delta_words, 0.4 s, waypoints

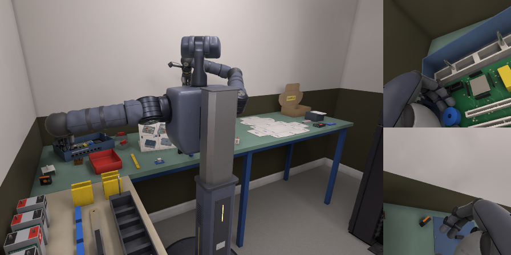R -45 219 1504, -1 100 0, 1 0 100, 29, tips 15 25 124, 24 69 125, 7 69 125, -10 40 66, -21 39 60. L -684 507 1136, 0 100 0, 87 0 -49, 28, tips 15 -26 125, 24 -68 125, 7 -69 125, -10 -40 64, -21 -39 58. Base. Camera 547, 0 31 95, 100 -1 0

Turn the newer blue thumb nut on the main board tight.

R right 0t500500500i501500499r500500500l500500500 L right 0 ccw 1 close 3t500496500i500501501m500503500r500500502l500500501 B500500500
